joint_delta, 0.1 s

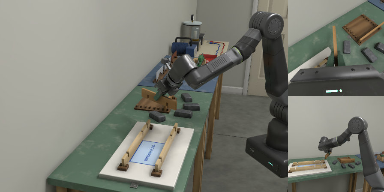R joints 1 32 81 -45 60 -89, 624 -189 147, 21 -61 -76, -94 -33 0, 9. Torso joints 375. Base. Camera 1218 1062 673, -36 -86 -35, -92 39 1

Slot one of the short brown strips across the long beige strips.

R459491506508439424491 B500500500
